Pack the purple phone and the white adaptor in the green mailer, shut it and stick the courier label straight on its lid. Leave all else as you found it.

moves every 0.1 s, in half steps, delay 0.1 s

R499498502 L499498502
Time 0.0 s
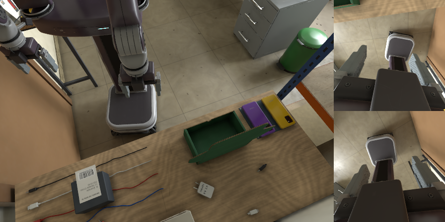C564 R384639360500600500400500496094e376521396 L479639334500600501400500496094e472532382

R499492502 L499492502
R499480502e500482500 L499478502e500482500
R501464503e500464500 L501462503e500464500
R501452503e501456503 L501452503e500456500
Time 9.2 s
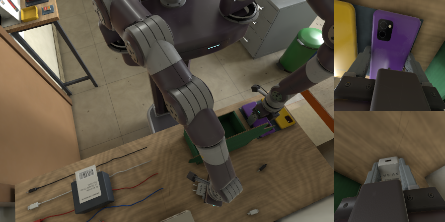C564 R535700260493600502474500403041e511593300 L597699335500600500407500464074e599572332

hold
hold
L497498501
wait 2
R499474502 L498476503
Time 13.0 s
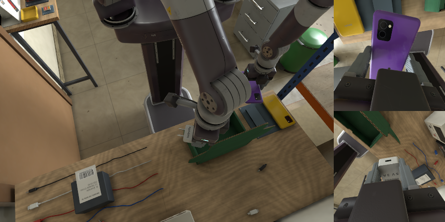C564 R521627290493600502478500402041e493531339 L587677362500600500400500500074e587550362

hold
hold
hold
R497504498500498500500 L498498496500502500500
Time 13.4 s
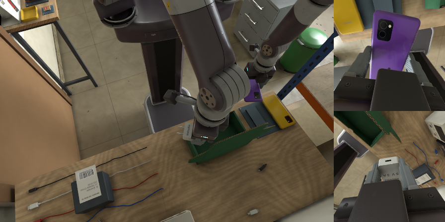C564 R521626292493600501478500402041e493530339 L586677364500600500400500500074e587550362

R484518511500490500500 L489496487500510500500
R468534525500480500500 L478496475500520500500
R453548535500472500500 L470496465500528500500
R447558538500466500500 L467496459500534500500
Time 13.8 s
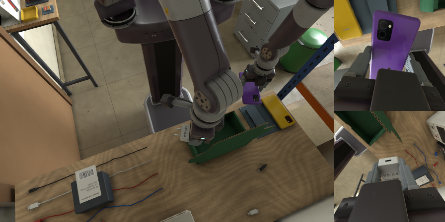C564 R518630293493600501486500401041e492530339 L585677360500600500400500507074e584549360

R447562538500464500500 L465496453498536499500
R449564537500464500500 L466496451498536499500
R448562539500464500500 L467496454500536500500
R451558538500466500500 L467494454500534500500
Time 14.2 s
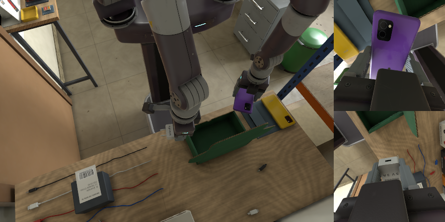C564 R507644300493600499513500401041e489531338 L578677350500600500406500533074e575549355

R459548533500472500500 L467494454500536500500
R468536525500480500500 L468494452500536500500
R483518513500490500500 L467496454498536499500
L467498454498534499500
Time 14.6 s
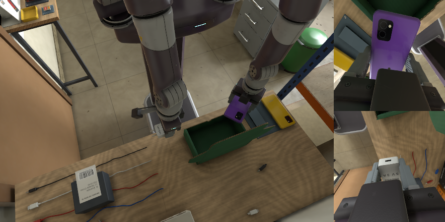C564 R498655307494600498533500406041e487535336 L571676339500600501418500558074e568550351

L467496454500534500500
L466496456500536500500
L464498455497536501500
R498498503 L458502453499534502500
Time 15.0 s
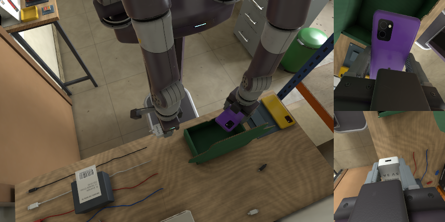C564 R497656307493600498534500406041e487535336 L564676329501600501437500577074e561551348

L446508443500532500500
L434516439500528500500
L442514446497522501500
L459510463497516501500
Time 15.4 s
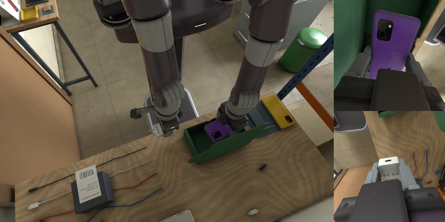C564 R497656307493600498534500406041e487535336 L553679317501600501457499590074e552557344

L479504485
L493498496
L501496503499500502500
L501498503
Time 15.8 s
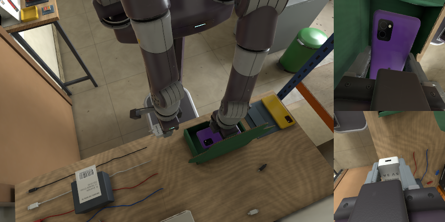C564 R497656307494600498534500406041e487535336 L547680311500600500464500593074e548560343

hold
hold
hold
L501496503
R500498504
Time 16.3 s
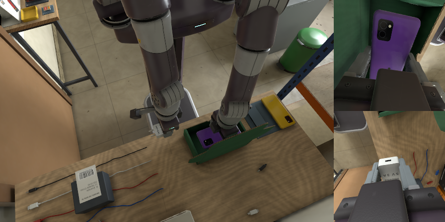C564 R497656307494600498534500406041e487535336 L547681311500600500464500593074e548560342

hold
hold
hold
L499518509
R499498502 L496538514
